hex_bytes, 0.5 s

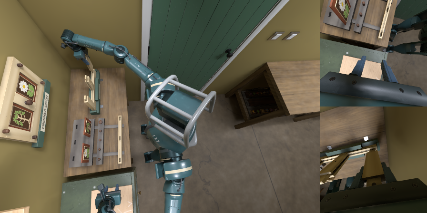R -395 897 652, 17 99 2, -14 0 99, 45. L -142 918 -149, -4 94 35, 99 -1 13, 44. Base. Camera 1132, 12 93 34, 99 -13 0

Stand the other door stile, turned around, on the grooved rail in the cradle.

801808826800800800B60800800800800800800990800800800
